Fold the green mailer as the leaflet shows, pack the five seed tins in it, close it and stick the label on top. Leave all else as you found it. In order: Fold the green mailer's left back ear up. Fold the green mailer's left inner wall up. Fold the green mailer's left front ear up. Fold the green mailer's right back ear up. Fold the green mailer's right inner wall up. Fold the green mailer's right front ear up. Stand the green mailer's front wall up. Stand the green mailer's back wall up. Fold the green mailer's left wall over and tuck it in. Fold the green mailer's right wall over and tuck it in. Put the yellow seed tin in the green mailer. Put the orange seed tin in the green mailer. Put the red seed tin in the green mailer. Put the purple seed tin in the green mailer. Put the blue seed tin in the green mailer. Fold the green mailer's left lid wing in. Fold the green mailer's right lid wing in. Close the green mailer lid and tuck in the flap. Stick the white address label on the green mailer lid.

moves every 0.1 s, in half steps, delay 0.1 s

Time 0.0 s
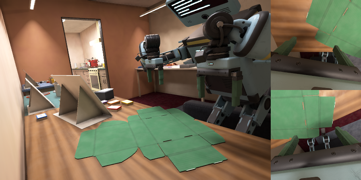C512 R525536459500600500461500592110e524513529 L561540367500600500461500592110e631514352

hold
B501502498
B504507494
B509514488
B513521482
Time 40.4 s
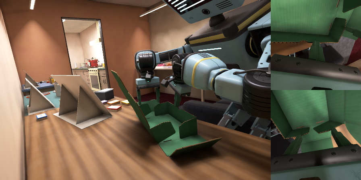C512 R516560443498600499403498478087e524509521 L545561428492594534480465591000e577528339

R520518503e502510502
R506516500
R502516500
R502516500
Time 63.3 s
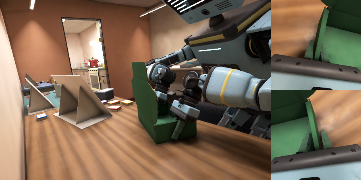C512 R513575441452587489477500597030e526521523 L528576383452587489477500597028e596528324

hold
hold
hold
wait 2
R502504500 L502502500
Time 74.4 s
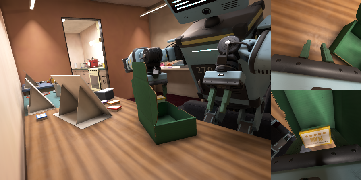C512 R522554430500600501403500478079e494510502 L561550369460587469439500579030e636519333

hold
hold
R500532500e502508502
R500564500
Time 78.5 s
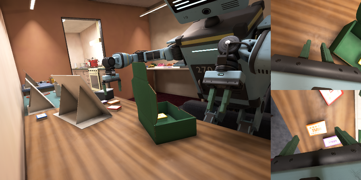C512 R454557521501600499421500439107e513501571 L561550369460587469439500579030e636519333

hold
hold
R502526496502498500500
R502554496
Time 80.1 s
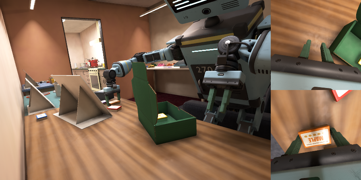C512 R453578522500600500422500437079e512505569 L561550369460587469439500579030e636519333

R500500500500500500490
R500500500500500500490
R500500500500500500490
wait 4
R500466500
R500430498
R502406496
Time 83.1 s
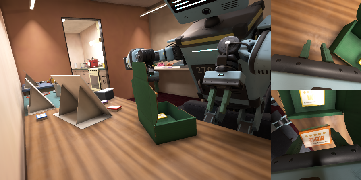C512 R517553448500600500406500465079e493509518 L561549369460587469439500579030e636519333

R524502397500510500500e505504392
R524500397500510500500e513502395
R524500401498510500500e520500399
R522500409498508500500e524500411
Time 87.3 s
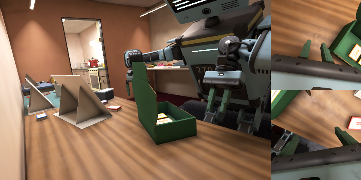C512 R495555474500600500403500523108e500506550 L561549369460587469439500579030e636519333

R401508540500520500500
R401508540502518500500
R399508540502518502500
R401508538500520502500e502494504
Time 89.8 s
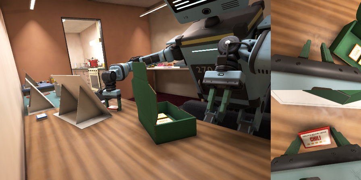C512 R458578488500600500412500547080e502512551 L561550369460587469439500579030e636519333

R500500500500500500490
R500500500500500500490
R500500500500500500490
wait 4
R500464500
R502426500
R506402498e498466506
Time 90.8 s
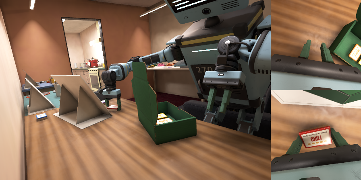C512 R458576488500600500412500547079e502512551 L561550369460587469439500579030e636519333

R518404493e500464508
R547428479500492500500
R578460469502484500500
R596482464500482498500
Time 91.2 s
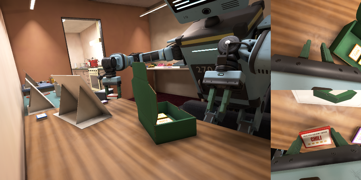C512 R463557486500600500411500545079e502505553 L561550369460587469439500579030e636519333

R601492460500482498500
R603498460500482498500
R603498458500484498500
R603498458498484498500e488500473
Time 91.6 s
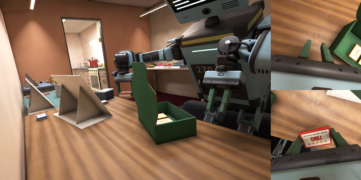C512 R484554478500600500405499532079e502506553 L561550369460587469439500579030e636519333

R603498456498482500500
R595498450500482500500
R584498435500482498500
R561500416500482498500
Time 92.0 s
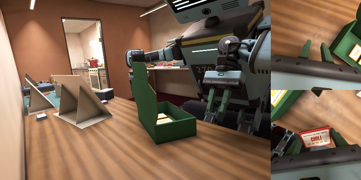C512 R506553468499600500402499520079e498507545 L561549370460587469439500579030e636519333

R540500402500482498500
R531502396500482498500
R527502393498482500500e495502381
R527500393498482502500e503498386
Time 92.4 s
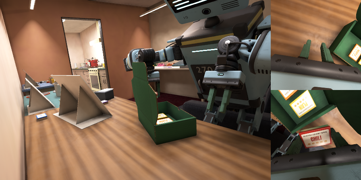C512 R517553448501600501400500506079e493510520 L561550369460587469439500579030e636519333

R525500393498482500500e511498390
R527500393498482500500e519498393
R525500393498484500500e525496395
R525500393498484500500e533494396
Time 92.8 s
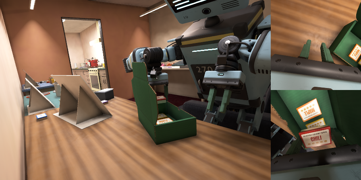C512 R523554425500600501400500493079e495510496 L561550369460587469439500579030e636519333

R525500395498484500500
R522500401498484502500
R519502417500486502500
R511500453
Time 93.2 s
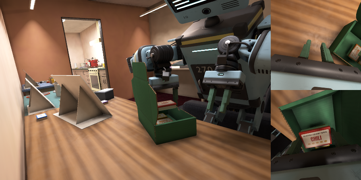C512 R529554400500600501402500479079e506508471 L561550369460587469439500579030e636519333

R503500484498498500500
hold
hold
hold
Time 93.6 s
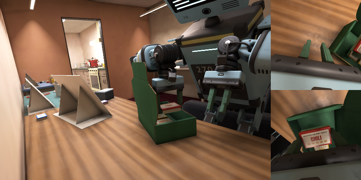C512 R530554396500600500403500477079e507508469 L561550370460587469439500579030e636519333

hold
R498530500
R498564500
R500584502
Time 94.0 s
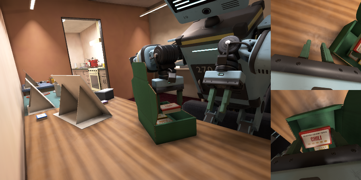C512 R529556396500600500403500477079e507509469 L561549369460587469439500579030e636519333

R502586500e506538504
R502574500
R502554500500498500514
R500528500500498500511
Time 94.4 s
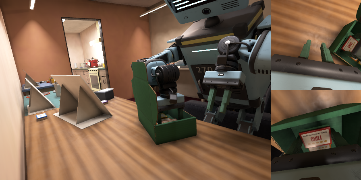C512 R530574396500600500403500477079e508518470 L561550369460587469439500579030e636519333

R500510502500500500500
hold
hold
hold
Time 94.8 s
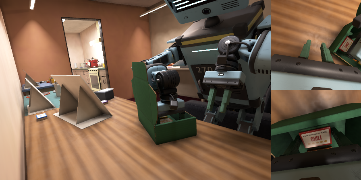C512 R529578396500600500403500477090e508520470 L561549369460587469439500579030e636519333

R500464498
R500426500
R498404502
R495402512500500500503e486448505
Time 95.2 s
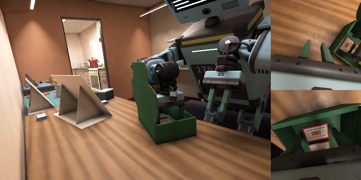C512 R529565396500600500403500477090e507514470 L561550369460587469439500579030e636519333

R489422541e472458534
R481452577500500500505e460478566
R474478599
R473494605500498500503
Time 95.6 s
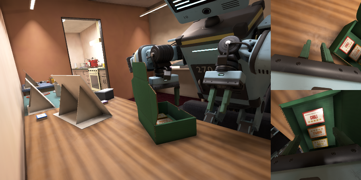C512 R526552410500600499403499477096e499508483 L561550369460587469439500579030e636519333

R475502607
R475504607502498498504
R473504609502498498500
R473504609502498500503e487496611
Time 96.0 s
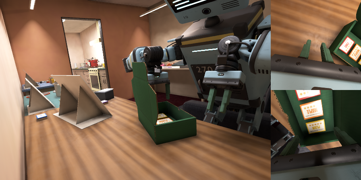C512 R520553433500600499403500475103e493510506 L561550369460587469439500579030e636519333

R475502607e495492612
R473502605e505494613
R465502604502498498500e513490619
R458504600502496498500
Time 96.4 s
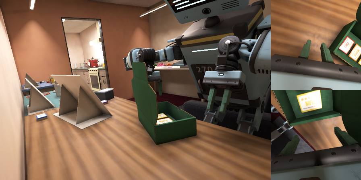C512 R515553454500600500403500474106e493509524 L561549369460587469439500579030e636519333

R442504589500492500500
R427504578500488500500
R417504571502486500500
R416504567502486500500
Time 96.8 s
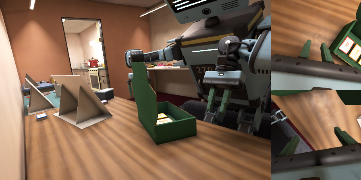C512 R501554472500600499405500468106e499506548 L561549370460586469439500579030e636519333

R414504567502488500500
R416504567500488500500
R416506567500486502500
R416504567500486502500e520486531
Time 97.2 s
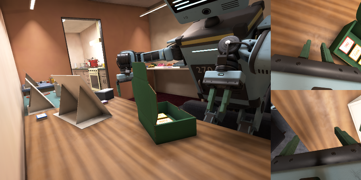C512 R483555487501600500409501459106e505504560 L561550369460587469439500579030e636519333

R414504567500488500500
R414504567502488500500
R416506567502486502500
R416504567500486502500
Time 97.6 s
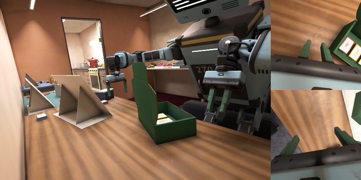C512 R464556502501600500414501450106e509503565 L561550369460587469439500579030e636519333

R414504567500486500500
R414504565500486500500
R416504565500488502500
R416504565502488502500e480498471
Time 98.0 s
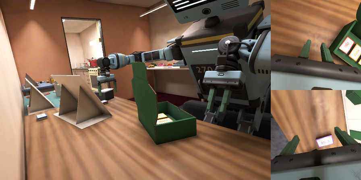C512 R445556517501600500419500441106e508503563 L561550369460587469439500579030e636519333

R420504559502488502500
R431502550500488502500
R460504530
hold
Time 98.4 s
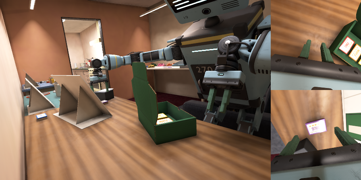C512 R429557530500600499425500434106e502504555 L561550369460587469439500579030e636519333

hold
R500498498
R500504498
R500526496500498500500
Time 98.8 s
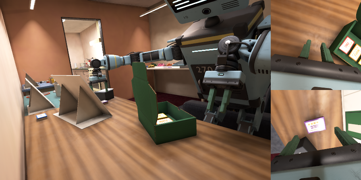C512 R429557529500600500425500434106e502504555 L561550369460587469439500579030e636519333

R502552494500494500500
R502572496
R502578496500496500500
R502568498
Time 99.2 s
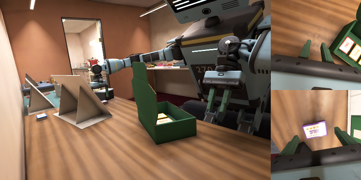C512 R430569529500600500426500432106e502507554 L561550369460587469439500579030e636519333

R502548498
R500526500
hold
hold
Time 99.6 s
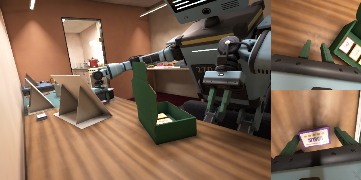C512 R430578528500600500427500432106e502511553 L561550369460587469439500579030e636519333

R500500500500500500460
R500500500500500500460
R500500500500500500460
R500500500500500500460
R500500500500500500460
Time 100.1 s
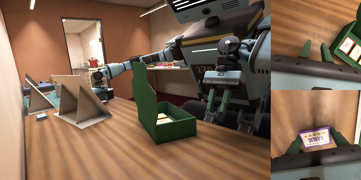C512 R430578528500600500427500432080e502511553 L561550369460587469439500579030e636519333

R500500500500500500490
R500500500500500500490
R500500500500500500490
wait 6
R500466500
R500430500
R504406498e501462514
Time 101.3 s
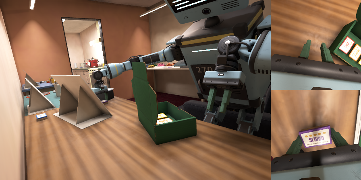C512 R430576528500600500427500432079e502510553 L561550369460587469439500579030e636519333

R513406491
R536426470500504500500
R561456452500510500500
R576480441500512498500
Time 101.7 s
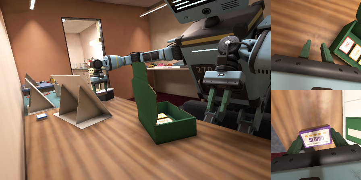C512 R433557525499600500426499432079e504503558 L561550369460587469439500579030e636519333

R582492437500510498500
R584498435500510498500
R584500435498510498500
R584500435498512498500
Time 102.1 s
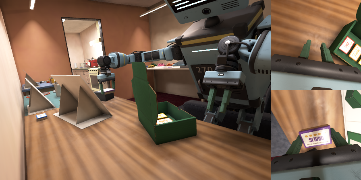C512 R453554510499600500420500439079e508503565 L561550369460587469439500579030e636519333

R584500435500512500500
R584500433500510500500e496496496
R584500433498510498500
R582498435498510498500
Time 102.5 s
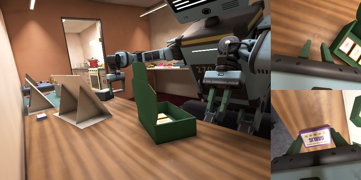C512 R469554498499600501416499445079e508502564 L561549369460587469439500579030e636519333

R582500435500510498500
R582500433500510500500
R582500435500512500500
R582498437498512498500e475506454
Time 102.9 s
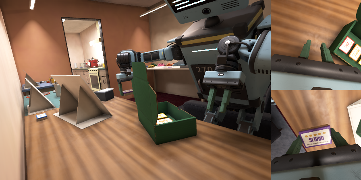C512 R487554484499600500412499452079e505504559 L561550369460587469439500579030e636519333

R582498437498510498500e473506446
R580498433500510500500e468510430
R577500429500510500500e469512418
R565500420500510498500
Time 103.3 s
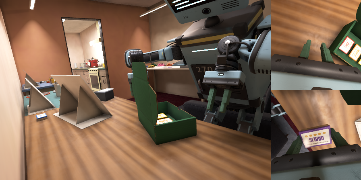C512 R507554468499600500408499461079e497507542 L561550370460587469439500579030e636519333

R550498411498512498500
R536502404500512498500
R528500400500510500500
R524500399498510502500e497500394
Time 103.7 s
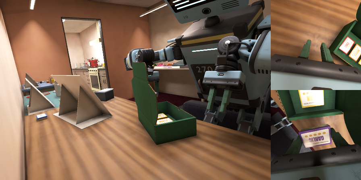C512 R516553451500600501405501468079e493509524 L561550369460587469439500579030e636519333

R524502401498510502500
R524502409498510500500
R519500423498508500500
R511500455
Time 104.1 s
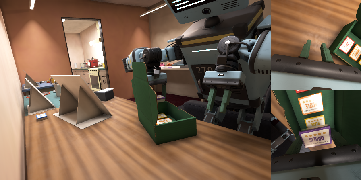C512 R522554430500600500403500475079e494510501 L561550369460587469439500579030e636519333

R503500484500502500500
hold
hold
hold
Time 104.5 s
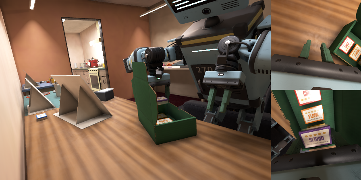C512 R523554424500600500403500477079e495510495 L561549370460587469439500579030e636519333

hold
R500524502
R500550502
R500566500
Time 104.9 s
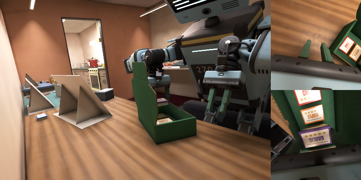C512 R523557424500600500403500477079e495511495 L561550369460587469439500579030e636519333

R500566500
R502556500
R502540500498500500514
R500522500500500500511
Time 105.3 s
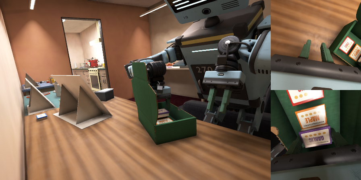C512 R523570424500600500403500477079e497518496 L561550369460587469439500579030e636519333

hold
R500500500
hold
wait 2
R500464500e494476500
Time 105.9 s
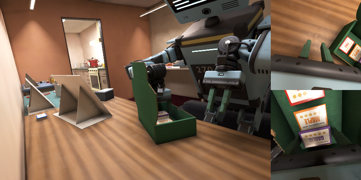C512 R523572424500600500403500477090e497520497 L561550369460587469439500579030e636519333

R500428502498500500500e490458499
R495412512496500500500e487454513
R488418527494504500496
R479442553482510497500
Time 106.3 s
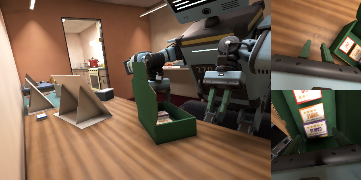C512 R522557426500600498403500477090e495513498 L561550369460587469439500579030e636519333

R473468576472516494496
R468486590468518494500
R466490592468518496500
R466492592468518496500
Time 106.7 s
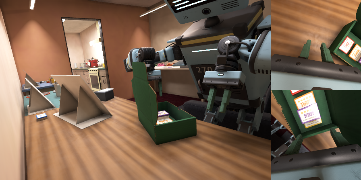C512 R516551442502597478401499489083e493511523 L561550370460587469439500579030e636519333

R468492590468518498500
R471492584470516498500
R473492572474514500500
R483496541486508501500
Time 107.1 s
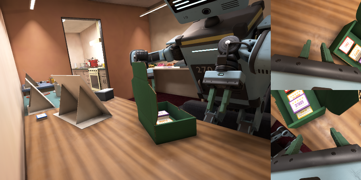C512 R509549461499589455400500502083e505508559 L561549370460587469439500579030e636519333

R495500514496504500500
hold
hold
hold
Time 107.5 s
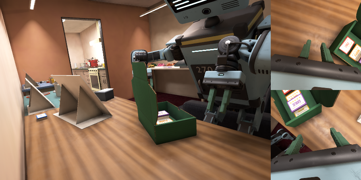C512 R508549464497587452400500505083e512505568 L561550369460587469439500579030e636519333

hold
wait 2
R500500502
hold
hold
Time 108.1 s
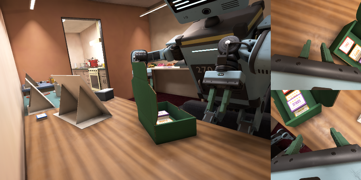C512 R508548465497588452400500505083e512504569 L561550369460587469439500579030e636519333

hold
B500499500
B501495500
B502490500
R498502502 B503484500
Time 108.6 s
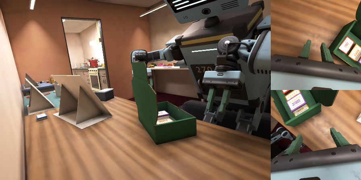C512 R507548466497588452400499505083e511504569 L561550370460587470439500579030e636519333

B503479499
B504475499
B505471500
B506468500
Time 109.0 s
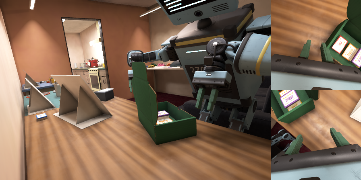C512 R499549474497588452400499505083e503504578 L552550378460587470439500580030e627519342

B506466500
B506465500
R500500500 B506464500
B506464499
